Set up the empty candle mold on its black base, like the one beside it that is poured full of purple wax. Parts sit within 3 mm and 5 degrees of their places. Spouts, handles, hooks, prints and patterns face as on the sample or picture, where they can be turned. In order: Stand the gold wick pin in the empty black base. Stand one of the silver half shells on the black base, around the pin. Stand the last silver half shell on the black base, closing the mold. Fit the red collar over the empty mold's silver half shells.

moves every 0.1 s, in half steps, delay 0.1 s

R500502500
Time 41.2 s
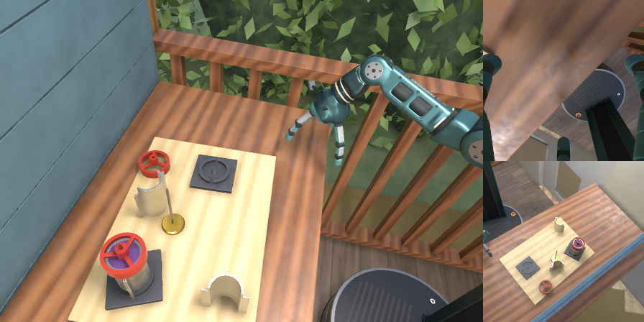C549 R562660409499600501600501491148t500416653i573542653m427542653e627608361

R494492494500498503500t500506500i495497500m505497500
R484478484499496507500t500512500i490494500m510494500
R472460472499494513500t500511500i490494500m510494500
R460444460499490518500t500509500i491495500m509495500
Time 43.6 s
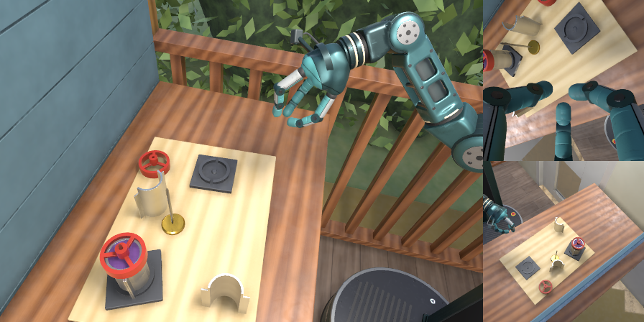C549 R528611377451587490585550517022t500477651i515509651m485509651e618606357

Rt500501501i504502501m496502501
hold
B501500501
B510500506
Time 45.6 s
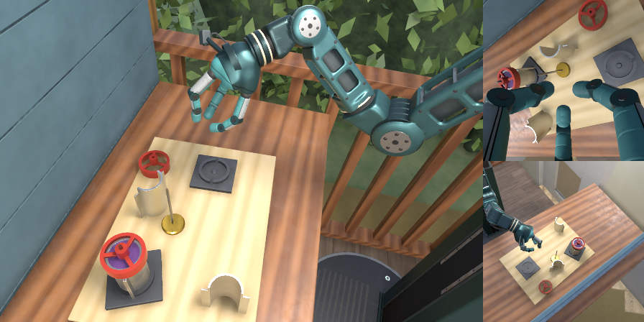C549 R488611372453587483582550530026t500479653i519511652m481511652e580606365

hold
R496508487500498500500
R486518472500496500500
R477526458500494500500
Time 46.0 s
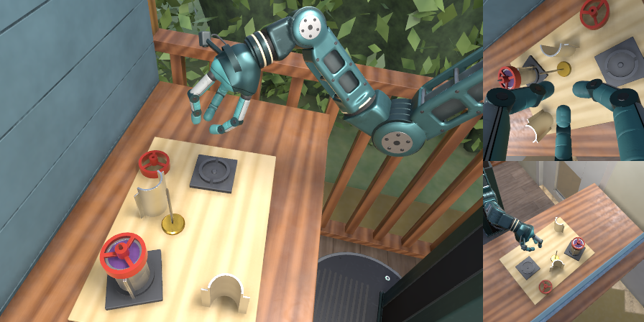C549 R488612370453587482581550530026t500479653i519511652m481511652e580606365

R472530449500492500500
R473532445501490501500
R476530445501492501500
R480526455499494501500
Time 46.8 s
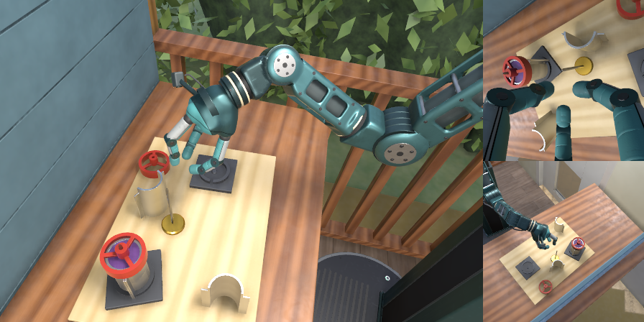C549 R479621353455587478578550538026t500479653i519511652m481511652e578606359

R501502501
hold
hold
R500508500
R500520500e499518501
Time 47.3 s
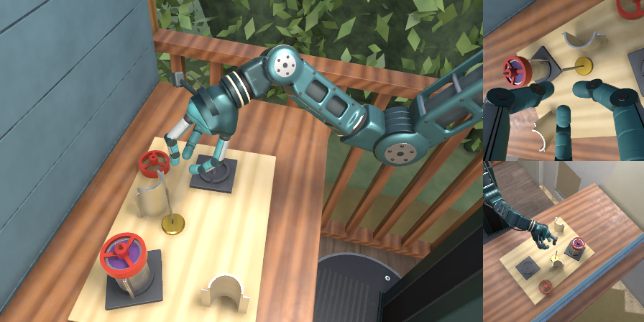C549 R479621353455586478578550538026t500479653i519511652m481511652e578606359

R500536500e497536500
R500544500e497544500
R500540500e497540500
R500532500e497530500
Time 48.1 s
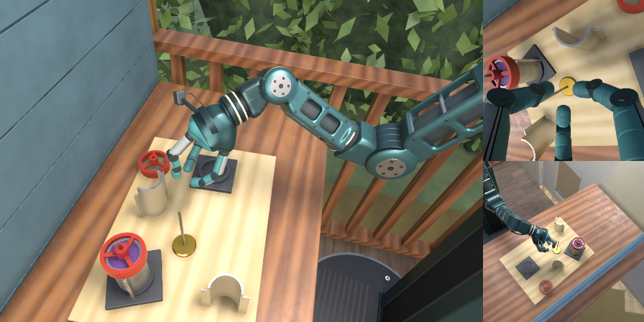C549 R479631353455586478578550538026t500479653i519511652m481511652e578617359

hold
R499506484500492500500t500503500i498499501m502499501
R497508466500484500500t500504499i496498499m504498499
R496508451500478500500t500513494i485491492m515491492
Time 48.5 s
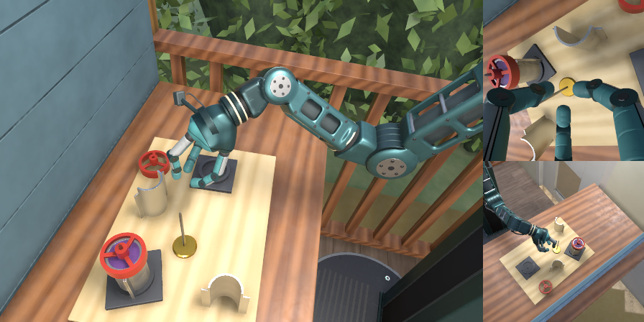C549 R479632352455586477577550540026t500479653i518511652m482511652e578616359

R494508443500474500500t500503499i496498498m504498498
R496512445499474499500t500507497i490494495m510494495
R496518453499478499500t500494503i507504504m493504504
R496530467500484500500i507504504m493504504
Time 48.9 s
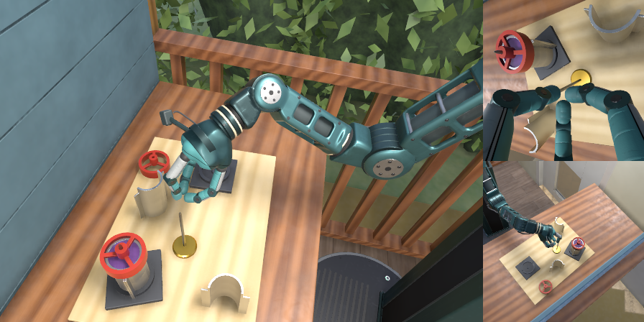C549 R478634341460587470569550553007t500487650i509505648m491505648e574615357

R496544479500490500500t500494503
R494546489
R497540494
R499524499
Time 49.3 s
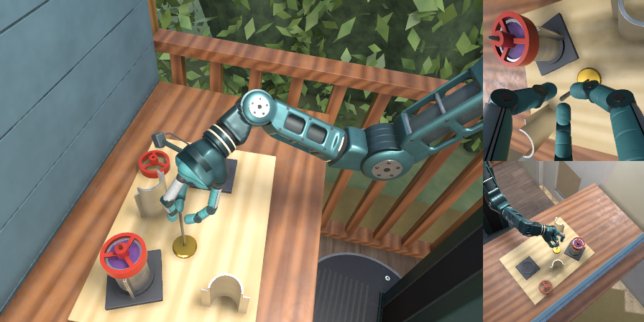C549 R477641335463587467564550558020t500482652i516509652m484509652e573614356

R500510500
hold
hold
Rt500505500i496498500m504498500
hold
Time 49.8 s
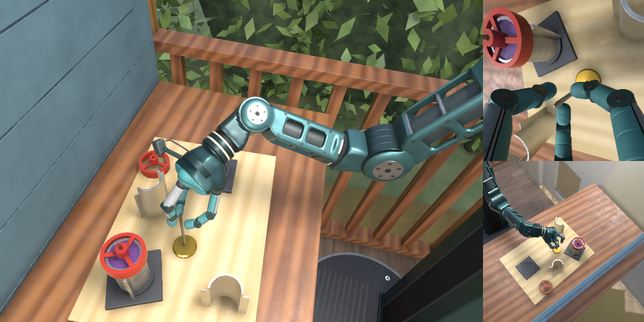C549 R477644335463587467565550558020t500482653i516509652m484509652e574615356

Rt500505500i496498500m504498500
Rt500505500i496498500m504498500
Rt500505500i496498500m504498500
Rt500505500i496497500m504497500
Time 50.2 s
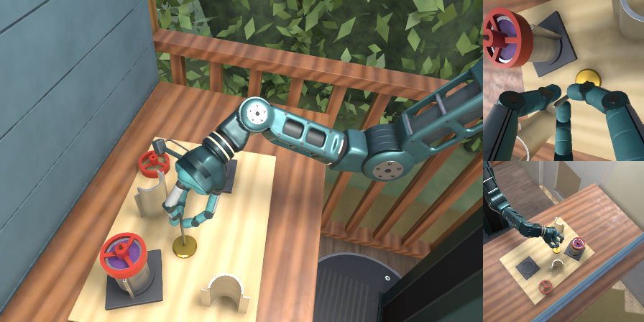C549 R477644335463587467565550558009t500489653i511507653m489507653e574615356

Rt500505500i495497500m505497500
Rt500500499i495497500m500500499
Rt500504498i496498497m505497497
Rt500507496i493496495m509495495
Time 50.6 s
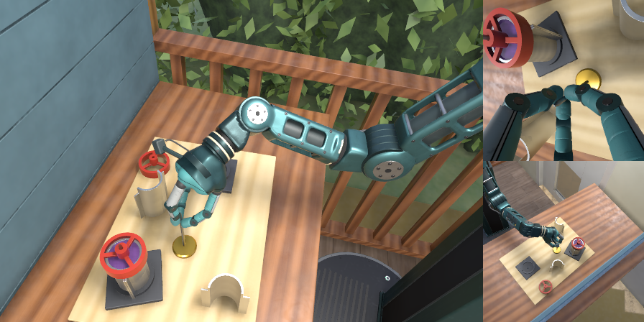C549 R477644335463587467565550558004t500490653i508505654m490506653e574615356

R504502501t500506497i495497496m507496496
R508500506
R510498507t500504498
R506496506
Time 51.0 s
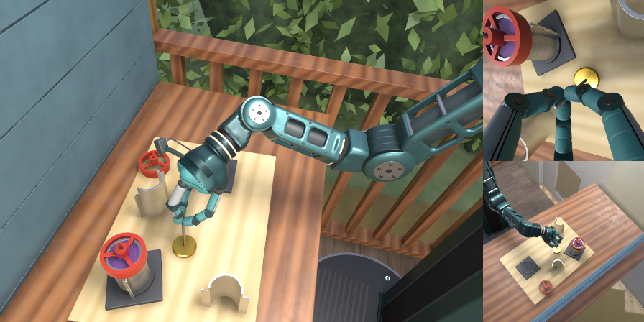C549 R478644336463587467565550558002t500492652i508505652m490505652e575615356

R501492504
R500486506
R504482513
R507480524
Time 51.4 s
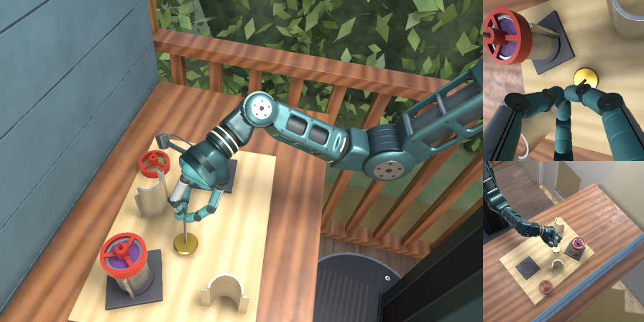C549 R478642337463587467565550558003t500492652i508505652m490506652e575615356

R511478537
R513478552500498500500t500505498i493496496m508495496
R517482568i492496495m509495495
R521488581t500505497i491496495
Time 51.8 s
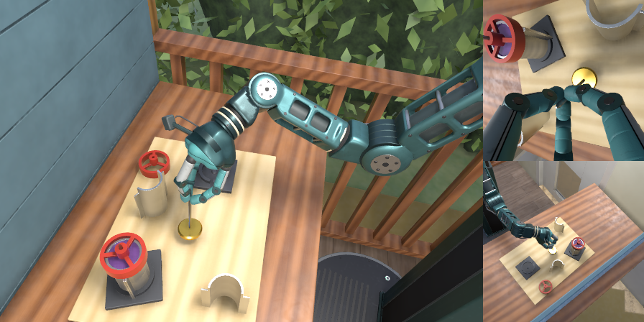C549 R481637346463587466564550558002t500492652i508505652m490505652e575615360

R526492590
R527492598500498500500i492496495
R527492598i492496495
R526492593500498500500
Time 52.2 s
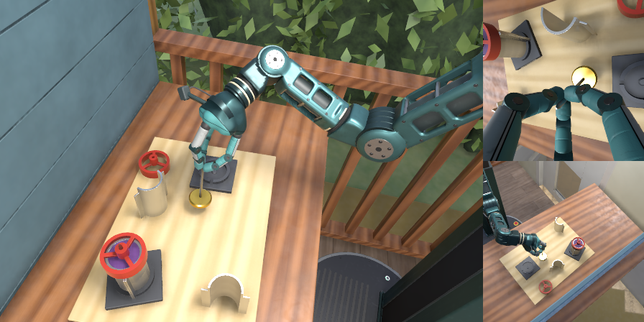C549 R487635366463587466563550559002t500493652i508505652m491505652e576614368

R523494585
R520500574501498499500
R516504561
R511506545
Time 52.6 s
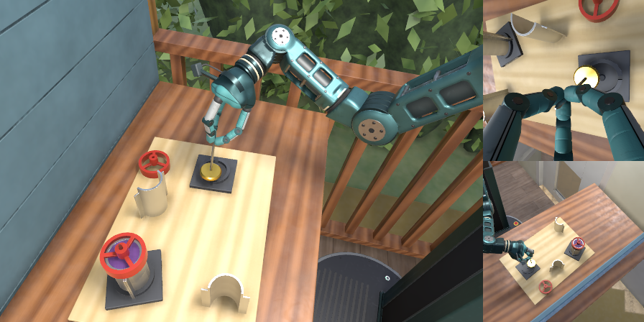C549 R491634383464587466563550560002t500493652i508505652m491505652e576611377

R509508528
R506510517
R503510508
R501508504
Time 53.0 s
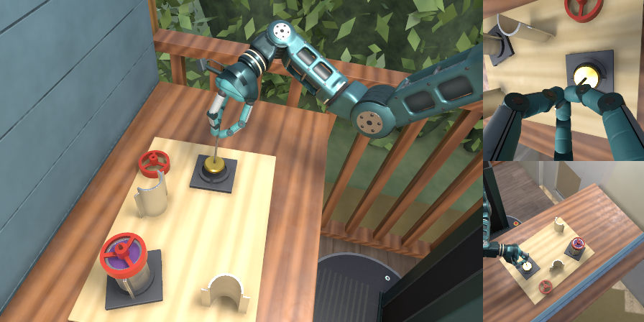C549 R493636389464587466563550560002t500493652i508505652m491505652e576610380

Ri492497496m509495495
R500502500i491497496m510495495
Ri491497496
Ri491497495
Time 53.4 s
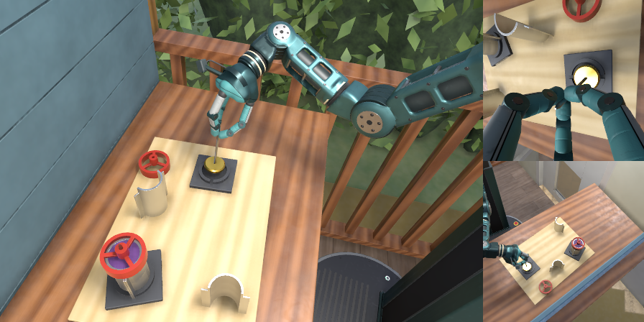C549 R493636390464587466563549560002t500493652i508505652m491505652e576610381

Ri491497495m509495495
Ri491497495
Ri491497495
R501500499t500504498i491497495
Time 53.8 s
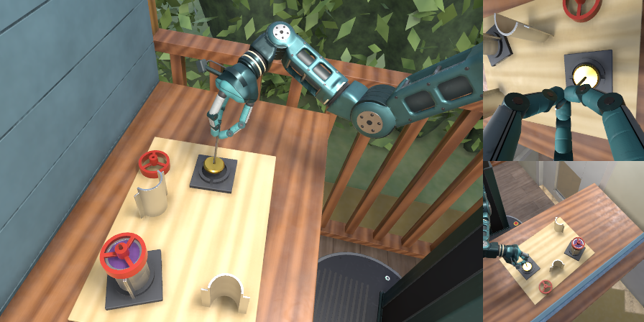C549 R493636389464587466563549560002t500493652i508505652m491505653e576610380

Ri491497495
Ri491497495
Ri491497495
Ri491497495
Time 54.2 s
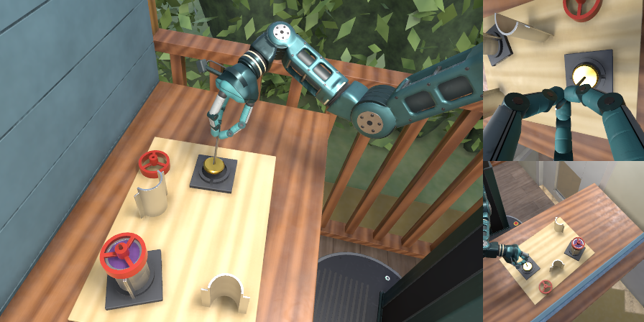C549 R493636389464587466563549560002t500493652i508505652m491505653e576610380

Ri491497496
R503508500i491497495
R507518499i491497495
R507522499i491497495m510495494
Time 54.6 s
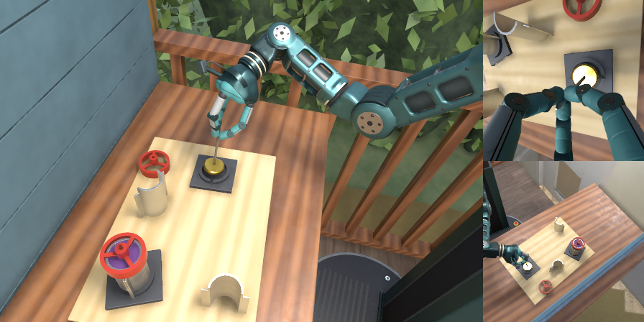C549 R493637389464587466563549560002t500492652i508505652m491505653e576610380

R504522499i491497495
R499518499i491497495
R494514497i491497495
R490510496i491497496m509495495
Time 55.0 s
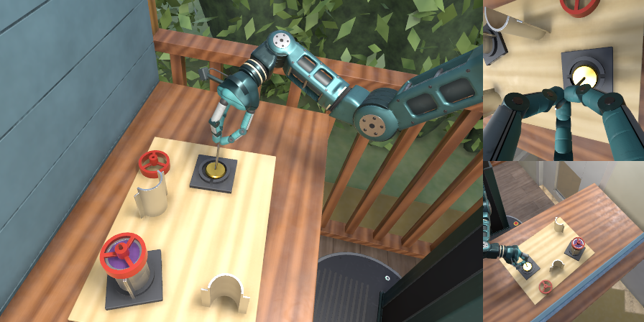C549 R494641389464587466563550560002t500492652i508505652m491505652e577611379

R489508494i491497496
R489508494i491497496
R489508494i491497495
Ri491497495
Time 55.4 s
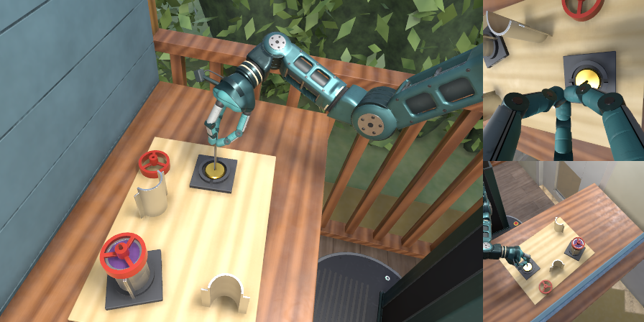C549 R491642388464587466563550560002t500492652i508505652m491505652e576610379

Ri491497496
Ri491497496
Ri491497496
R500502500i491497495
Ri491497495
Ri491497495
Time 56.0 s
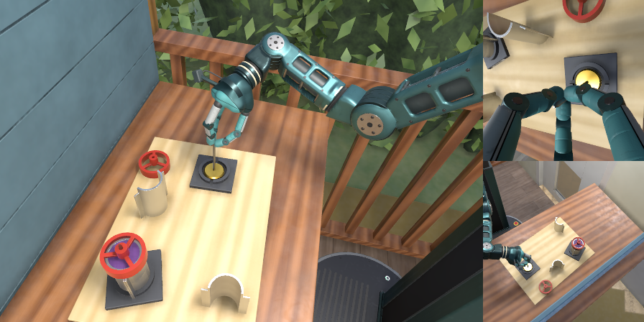C549 R491641387464587466563549560002t500492652i508505652m491505652e575610379

Ri491497496
R500502500i491497496
Ri491497496
R500502500i491497495
Ri491497495
Ri491497496
Rt500502499i496499498m504498498
Rt500499500i500500501m500500501
Ri501500500m499500500
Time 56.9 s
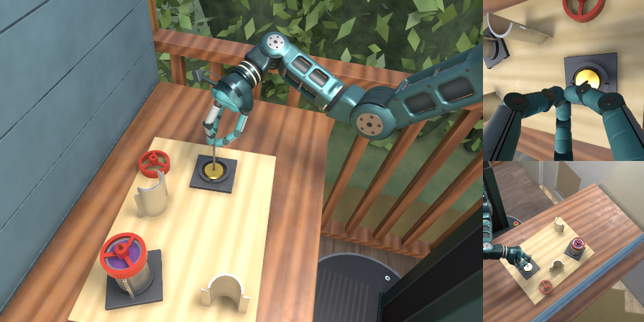C549 R491641387464587466563549560003t500492652i509505652m491505652e575610379

Rt500498500i501501500m499501500
Ri502501499m498501499
Rt500497500i503502500m497502500
Rt500491500i508505500m492505500
Rt500490500
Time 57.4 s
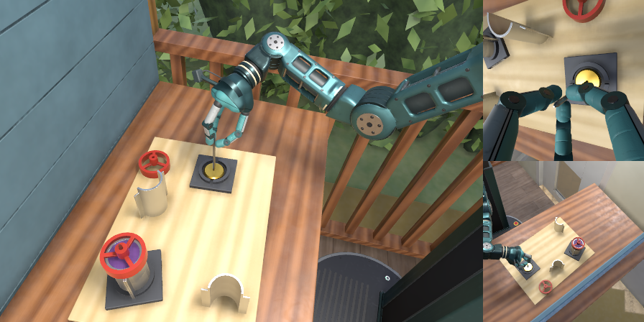C549 R491641387464587466563549560010t500488652i511507652m488507652e575610379

Rm495503500
hold
hold
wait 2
R500484500
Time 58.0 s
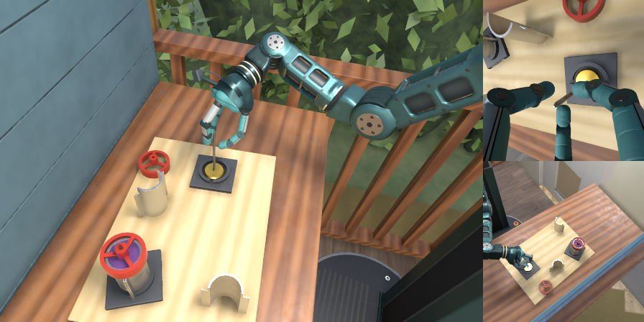C549 R491641387464587466563549560026t500479652i518510652m481511652e575610379

R500466500
R500462494501496504500
R501468487504490507500
R501480479507484510500
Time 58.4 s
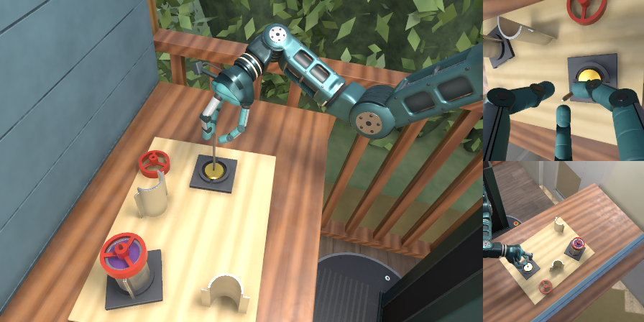C549 R491636387463587466562550561026t500479652i518510652m481511652e575609380

R500490472510478516500
R500496466513474518500
R501496465514472520500
R501494462514472520500
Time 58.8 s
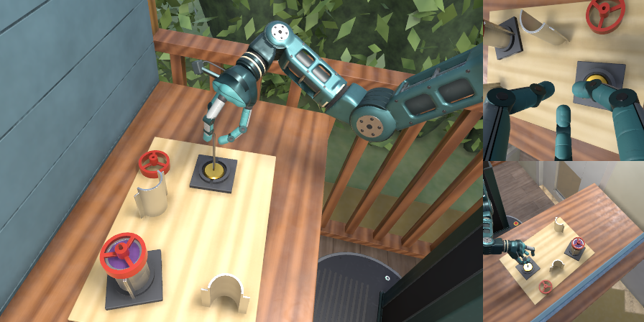C549 R491632381459585467546550573026t500479652i518510652m481511652e575610378

R501494462514472520500
R500496460514472520500
R501496456513470521500
R503496452513470521500
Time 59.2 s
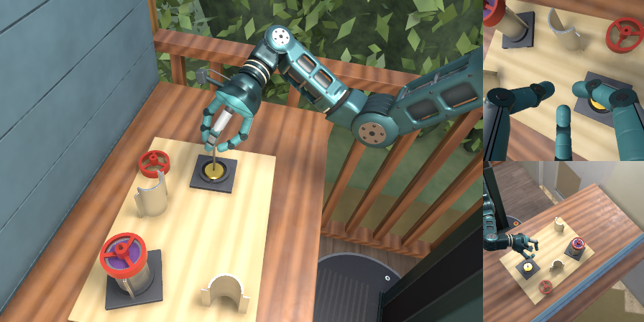C549 R491630373454582467522547586026t500479652i518510652m481511652e575611375

R504496448516472521500
R507496442516472521500
R508498435514472520500
R508500426514470520500
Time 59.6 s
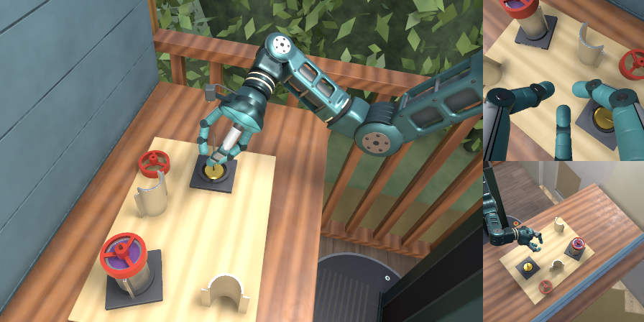C549 R491629362448578466496538592026t500479652i518510652m481511652e576613370

R508498421514470520500
R511500412514472520500
R513500405513472521500
R514500398513472521500
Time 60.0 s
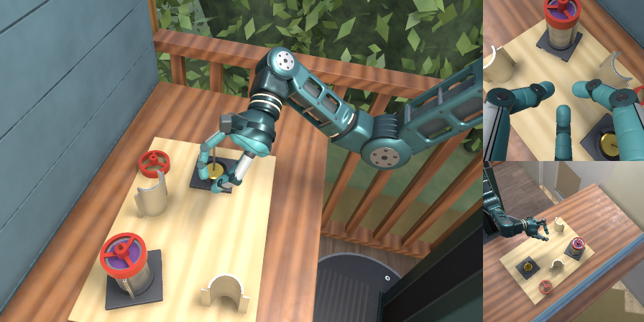C549 R493628345444574463471525592026t500479652i518510652m481511652e578616363

R515500397514472520500
R515502397513472518500
R513502405511474517500
R511502424510480516500
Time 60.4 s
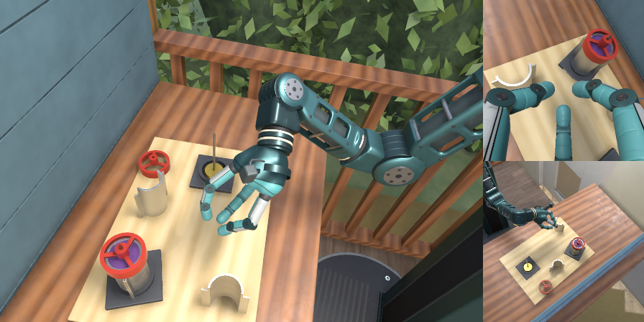C549 R496628322442570458450509586026t500479652i518510652m481511652e580618354

R510502445507484513500
R506502472
hold
hold
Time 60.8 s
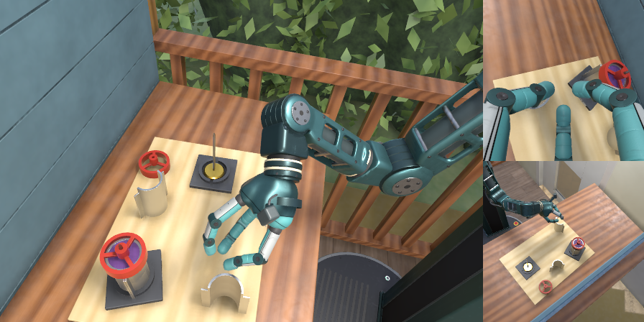C549 R498628309441567455440500580026t500479652i518510652m481511652e581618350

R499502501
hold
hold
R500506500
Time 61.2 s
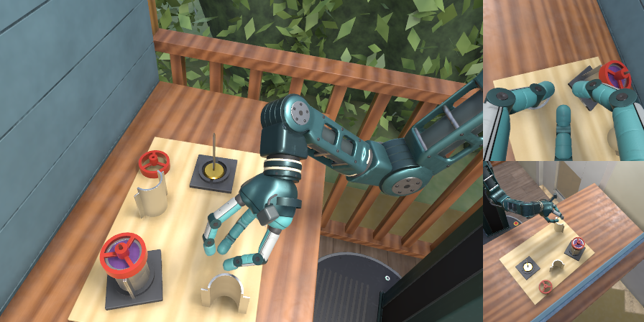C549 R498628309441567455440500580026t500479652i518510652m481511652e581618350

R500520500e497518500
R500538500e497536500
R500548500e499544499
R500546500e500542500
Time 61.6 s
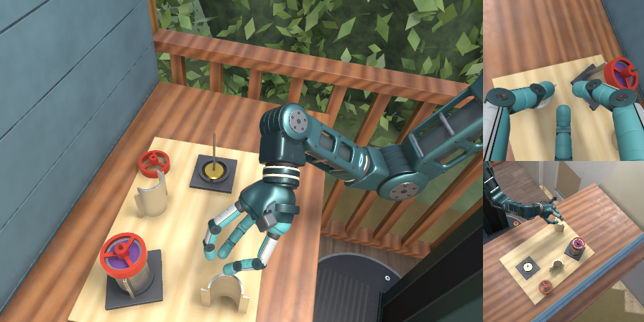C549 R498633309441567455440500580026t500479652i518510652m481511652e581622350

R500540500e497540500
R500524500e494528500
hold
hold
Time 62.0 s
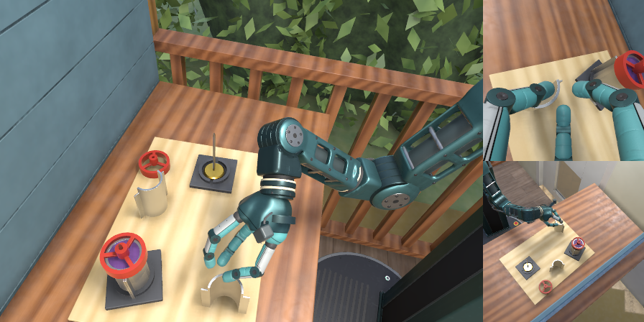C549 R498640309441567455440500580026t500479652i518510652m481511652e581630350

hold
hold
hold
R494516497
R490528493
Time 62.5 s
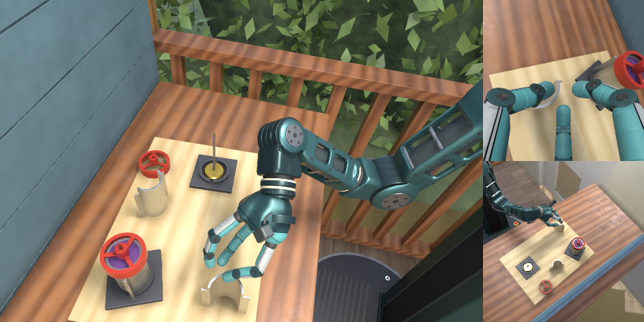C549 R498640309441567455440500580026t500479652i518510652m481511652e581630350

R490538493
R494544497
R497540500
R500530500
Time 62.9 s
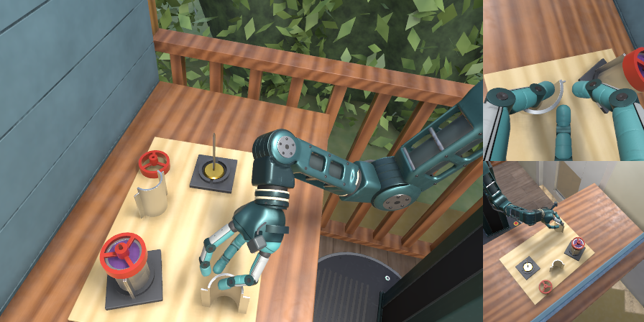C549 R496647308441567455440500580026t500479652i518510652m481511652e582631350

R500516500
R500508500
hold
Rt500499500
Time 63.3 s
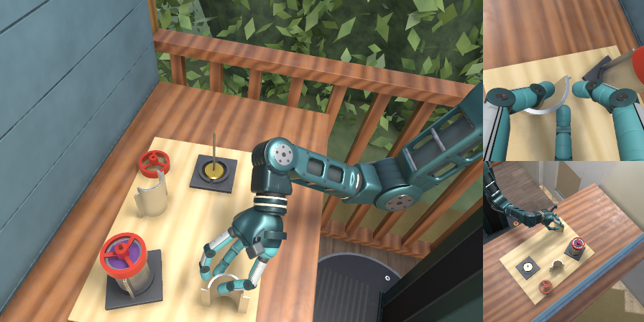C549 R496651308441567455440500580026t500479652i518510652m481511652e583631350

Rt500502500i498499500m502499500
Rt500504500i496498500m504498500
Rt500504500
Rt500505500i496498500m504497500
